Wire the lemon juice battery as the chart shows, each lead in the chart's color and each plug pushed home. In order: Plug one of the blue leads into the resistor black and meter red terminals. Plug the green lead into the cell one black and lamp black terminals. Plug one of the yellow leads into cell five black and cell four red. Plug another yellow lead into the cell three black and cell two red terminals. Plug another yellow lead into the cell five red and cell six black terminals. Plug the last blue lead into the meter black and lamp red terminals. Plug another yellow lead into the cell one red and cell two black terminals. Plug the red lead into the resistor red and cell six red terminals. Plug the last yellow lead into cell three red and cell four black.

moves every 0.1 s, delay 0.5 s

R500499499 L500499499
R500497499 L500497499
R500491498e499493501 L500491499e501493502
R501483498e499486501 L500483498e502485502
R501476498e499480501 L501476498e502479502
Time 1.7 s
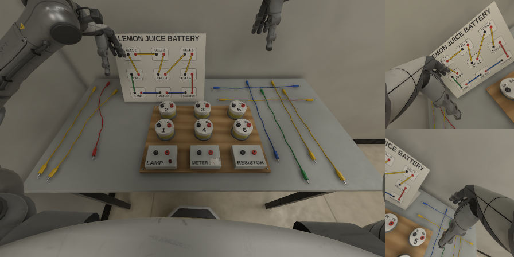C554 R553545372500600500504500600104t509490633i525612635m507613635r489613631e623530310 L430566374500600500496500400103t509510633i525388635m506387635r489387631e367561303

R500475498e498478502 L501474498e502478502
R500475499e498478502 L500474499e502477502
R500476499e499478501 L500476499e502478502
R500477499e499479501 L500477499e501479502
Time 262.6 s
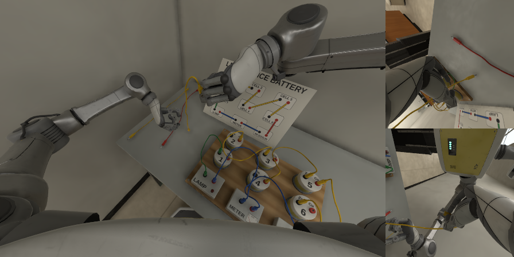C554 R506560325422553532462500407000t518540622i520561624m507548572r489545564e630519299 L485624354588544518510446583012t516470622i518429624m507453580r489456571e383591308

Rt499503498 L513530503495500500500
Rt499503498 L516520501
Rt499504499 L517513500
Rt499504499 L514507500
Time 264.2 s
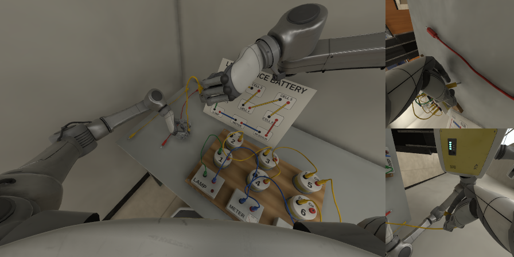C554 R506560325422553532462500407000t518540622i519561624m507548572r489545564e630519299 L496647357589545511511457589008t517467622i518432624m507453580r489456571e399602311

Rt499504499 Lt500494497i501507496m500500497r500500498
Rt499504499 Lt501489495i502511493r500500497
Rt499504498 Lt501488495i502511494m500500496r500500497
Rt499504498 Lt501488496m500500497r500500497
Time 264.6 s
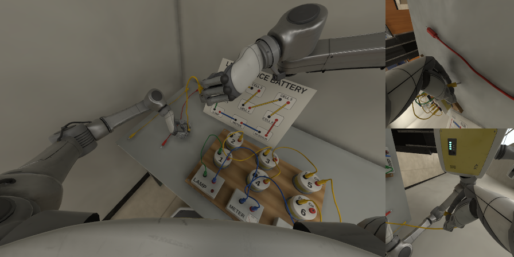C554 R506560325422553532462500407000t518540622i519561624m507548572r489545564e630519299 L496647357589545511511457589001t518462622i519436624m507453580r489456571e399602311

Rt499504498 Lt501488496i502509496m500500497r500500497
Rt499504499 Lt501488496m500500497r500500497
Rt499504499 Lt501488496m500500497r500500497
Rt499504499 Lt501489496i501510496m500500497r500499497
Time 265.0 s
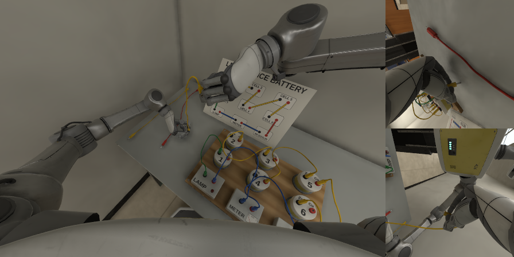C554 R506560325422553532462500407000t518540623i519561624m507548572r489545564e630519299 L496647357589545511511457590000t518461622i519439622m507453578r489456569e399602311

Rt499503498 Lt501489496m500500497r500499497
Rt499505498i501496498 L500498499t501489496m500500497
Rt499505498i501495498m500500499r500500498 L500492499499501500500t501488496m500499497r500499498
Rt499506498i501494498m500501498 L500483499497502501500t501488495
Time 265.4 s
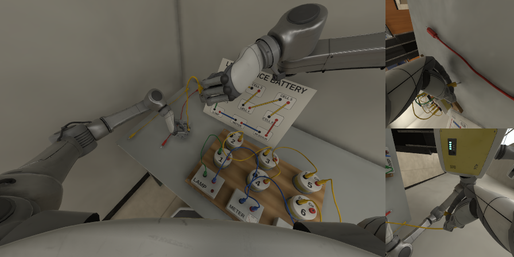C554 R506560325422553532462500407000t518540622i519561624m507548572r489545564e630519299 L496647357589545511511457589000t518461622i520439622m507453574r489456565e399602311

Rt499506498m500501497r500501497 L501470499496504502500t501488495r500499499
Rt499506497 L502459500494506503500t501488495m500499499r499499499
Rt499507497m500500498 L502452500493507504500t501488495
R501500497t499507497r500500499 L503450500493507504500t501488496
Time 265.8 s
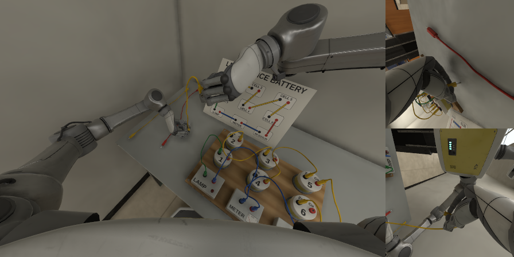C554 R506560325422553532462500407000t518540622i519561624m507548572r489545564e630519299 L496647357589545511511457590000t518461622i519439623m507453570r489455562e399602311

R506501495500501500500t499506498 L503450500493506503500t501488496
R514502492500503500500t499506498 L504451499492507503500t501488495
R527504486500505500500t499506497 L507455497492507504500t501488495
R538506481500506500500t499507497 L514461495493507504500t501488495
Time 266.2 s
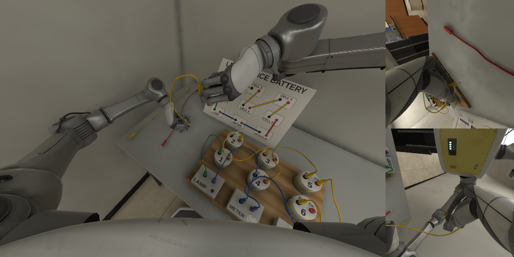C554 R506560325422553532462500407000t518540622i519561624m507549569r489546561e630519299 L496633356587549502518464592000t518461622i519439623m507452568r489454560e400596316

R545508478500507500500t499507497e529501446 L526471490493506503500t501488495
R545509478500507499500t499508497i501493496 L535481487493506503500t501488495
R541513479499507499500t499509497i501492496 L539487484493506503500t501488495
R533519484499507499500t499510496i501491495 L540489484493506503500t501488495
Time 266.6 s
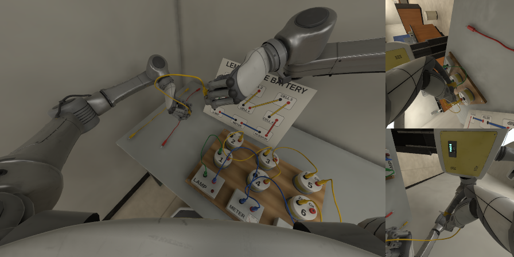C554 R510561322423553534460500409000t518540623i519561624m507548568r489546561e633520295 L497613356584553488529476593000t518461622i519439623m507451568r488454560e405585324

R520530491499507499500t500512495i502490494 L539489485493506503500t501488495
R508540496499507499500t500513495i502489494 L535491486494506503500t501488495e541491507
R500547500499508499500t500514495i502488494 L526493489496504502500t501488495e529489506
R496550501500508499500t500514495 L516495493497502501500t501488495e518492503
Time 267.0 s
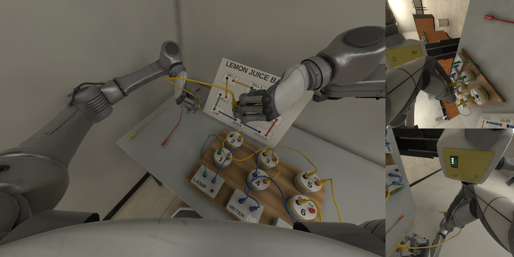C554 R529564314427553542450500413000t518540622i519560624m507548568r489546560e645520272 L509602352579555474539487591000t518461622i519439623m507451568r488454560e416579332

R494551501500508499500t500513494 L506497496t501488495
R495550501499508498500t500513494 Lt501488495
R496550501499507498500t500513494 Lt501488495
R496547501500507499500t500513494 Lt501488495
